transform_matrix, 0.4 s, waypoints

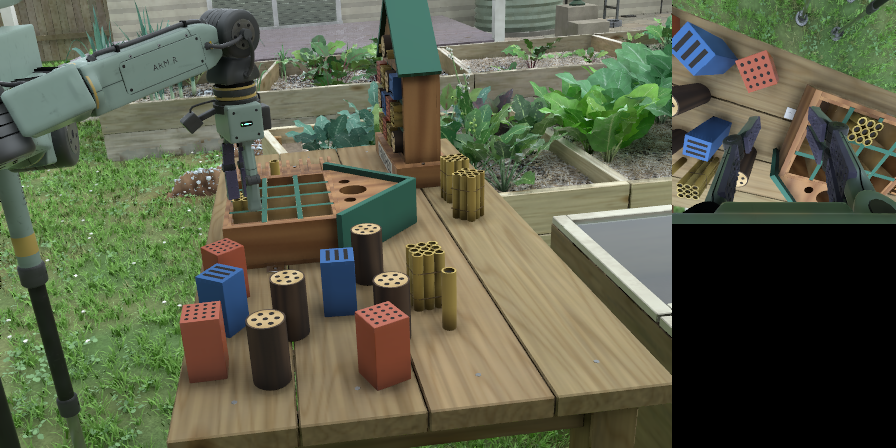R 569 -138 149, 0 1 -100, -33 95 1, 60. Base. Camera 638 -1190 505, 6 93 -37, 99 -9 -7
matrix: -0.946 -0.325 -0.004 0.569 -0.325 0.946 0.005 -0.138 0.002 0.006 -1.000 0.149; gripper: 0.060
base: 0.000 0.000 0.000

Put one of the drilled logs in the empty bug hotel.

matrix: -0.791 -0.612 -0.003 0.580 -0.612 0.791 -0.002 -0.283 0.004 0.001 -1.000 0.149
